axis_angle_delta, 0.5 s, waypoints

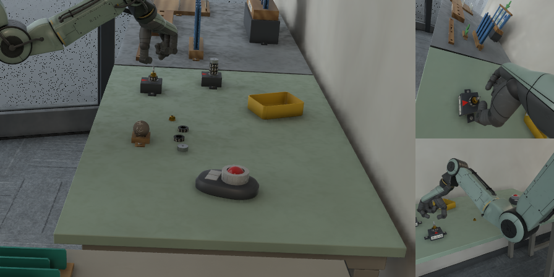R 704 31 838, 2 0 -100, 85 53 1, 20, tips 22 29 129, 23 84 130, 8 52 89, -13 49 80. Camera 83 -1817 1416, 37 85 -38, 93 -37 6

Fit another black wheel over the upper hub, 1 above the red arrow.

position: -0.5 -11.6 1.4; rotation: 0.19 -0.41 -0.89 21.5; gripper: 2.0; thumb: 0.0 0.0 0.1; index: 0.0 0.0 0.0; middle: 0.0 0.0 0.0; ring: 0.0 0.0 0.0
